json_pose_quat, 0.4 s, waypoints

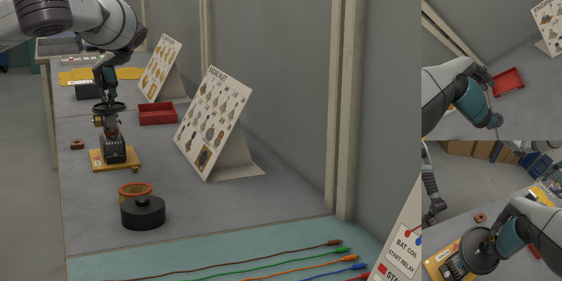R 594 -65 201, 0 0 -100, -42 91 0, 2, tips 22 43 152, 24 76 154, 9 54 81. L 607 359 315, 0 1 -100, -100 0 0, 70, tips 21 -13 153, 34 -103 155, 9 -103 154. Base. Camera 381 -1827 628, 28 91 -31, 95 -31 -3
{"right": {"position": [0.594, -0.065, 0.201], "rotation": [0.001, 0.215, -0.977, -0.001], "gripper": 0.002, "thumb": [0.022, 0.043, 0.152], "index": [0.024, 0.076, 0.154], "middle": [0.009, 0.054, 0.081]}, "left": {"position": [0.607, 0.359, 0.315], "rotation": [0.001, -0.707, 0.707, 0.002], "gripper": 0.070, "thumb": [0.021, -0.013, 0.153], "index": [0.034, -0.103, 0.155], "middle": [0.009, -0.103, 0.154]}, "base": [0.000, 0.000, 0.000]}

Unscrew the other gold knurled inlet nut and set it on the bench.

{"right": {"position": [0.593, -0.064, 0.201], "rotation": [0.006, 0.648, -0.762, 0.002], "gripper": 0.000, "thumb": [0.023, 0.053, 0.149], "index": [0.026, 0.064, 0.151], "middle": [0.009, 0.055, 0.079]}, "left": {"position": [0.607, 0.360, 0.314], "rotation": [0.000, -0.707, 0.707, 0.000], "thumb": [0.022, -0.012, 0.153]}}
